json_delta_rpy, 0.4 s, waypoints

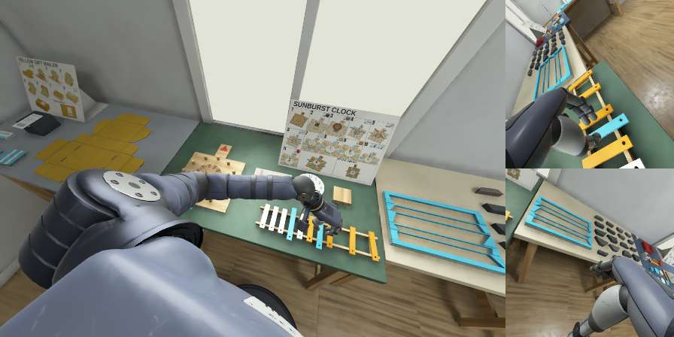R 351 -482 241, 0 0 -100, 100 0 0, 96, tips 15 -12 123, 21 106 124, 4 106 125, -13 107 122, -28 104 102. L 452 9 58, 1 -5 -100, -38 92 -5, 19, tips 15 -30 125, 23 -64 125, 6 -64 125, -10 -40 66, -21 -39 59. Base. Head 39 52. Camera 109 46 704, 48 39 -78, 63 -78 0

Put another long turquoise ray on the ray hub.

{"right": {"position": {"x": -0.1, "y": 1.0, "z": 0.5}, "thumb": {"thumb_x": -0.1, "thumb_y": 0.1, "thumb_z": 0.0}, "index": {"index_x": 0.0, "index_y": -0.1, "index_z": 0.0}, "middle": {"middle_x": 0.0, "middle_y": -0.1, "middle_z": 0.0}, "ring": {"ring_x": 0.0, "ring_y": -0.1, "ring_z": 0.0}, "little": {"little_x": 0.0, "little_y": -0.1, "little_z": 0.0}}, "left": {"position": {"x": 0.2, "y": -2.2, "z": -34.6}, "rotation": {"roll": -0.1, "pitch": -0.4, "yaw": 0.0}, "thumb": {"thumb_x": 0.1, "thumb_y": 0.2, "thumb_z": 0.0}, "index": {"index_x": 0.1, "index_y": -0.1, "index_z": 0.4}, "middle": {"middle_x": 0.0, "middle_y": 0.0, "middle_z": 0.4}, "ring": {"ring_x": 0.0, "ring_y": -0.2, "ring_z": 0.2}, "little": {"little_x": 0.2, "little_y": 0.0, "little_z": -0.1}}}
